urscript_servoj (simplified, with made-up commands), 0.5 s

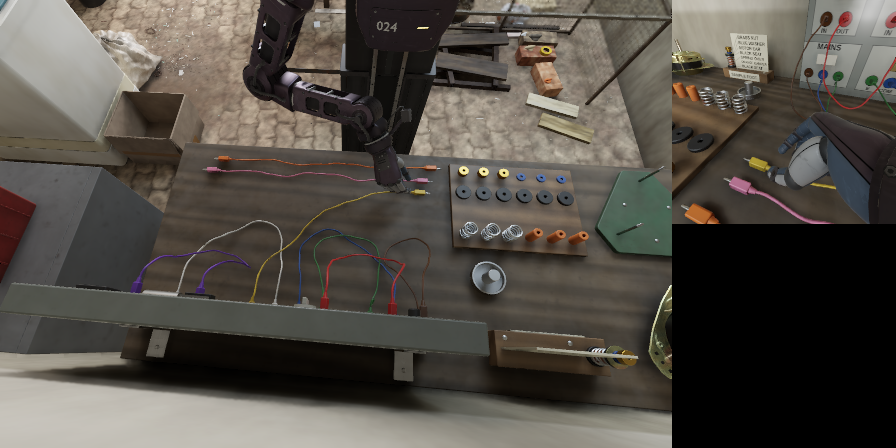R joints -3 31 -64 127 -17 -54 89, 264 62 44, 0 61 -79, 100 1 0, 11, tips 13 23 104, 13 56 105, 5 36 62, -8 34 55, -18 33 50. Torso joints 789. Base. Camera 651 -64 739, -36 -6 -93, -9 100 -3
servoj([-0.0528, 0.5352, -1.1113, 2.2167, -0.3042, -0.9460, 1.5486])
rq_move(220)
set_thumb([0.013, 0.023, 0.104])
set_index([0.013, 0.056, 0.105])
set_middle([0.005, 0.036, 0.062])
set_ring([-0.008, 0.034, 0.055])
set_little([-0.018, 0.033, 0.050])
set_torso([0.789])
set_base([0.000, 0.000, 0.0000])

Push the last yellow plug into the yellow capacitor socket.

servoj([-0.0574, 0.5239, -1.1107, 2.1870, -0.3150, -0.9237, 1.5523])
set_thumb([0.013, 0.022, 0.104])
